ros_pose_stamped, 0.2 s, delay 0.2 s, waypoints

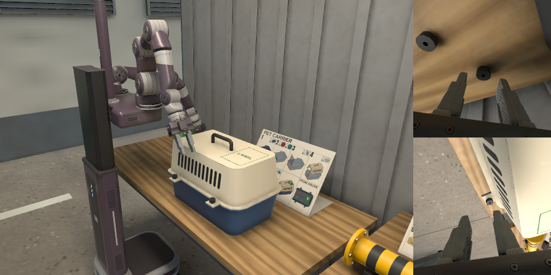R 35 -539 318, 2 -49 -87, 98 -17 11, 34. L 582 83 50, 28 -25 -93, 67 74 1, 45. Base. Camera -602 -1502 780, 57 75 -33, 80 -61 0
right_pose: {position: {x: 0.0352, y: -0.5390, z: 0.3178}, orientation: {x: 0.749, y: 0.613, z: -0.152, w: 0.201}}
right_gripper: {position: 0.0339}
left_pose: {position: {x: 0.5821, y: 0.0827, z: 0.0499}, orientation: {x: 0.356, y: 0.915, z: -0.066, w: 0.178}}
left_gripper: {position: 0.0450}
base: {forward: 0.0000, left: 0.0000, turn_left: 0.000}

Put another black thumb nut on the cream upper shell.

right_pose: {position: {x: 0.0358, y: -0.5385, z: 0.3181}, orientation: {x: 0.750, y: 0.612, z: -0.153, w: 0.200}}
left_pose: {position: {x: 0.5821, y: 0.0827, z: 0.0349}, orientation: {x: 0.356, y: 0.915, z: -0.066, w: 0.178}}
base: {forward: 0.0005, left: 0.0006, turn_left: 0.000}
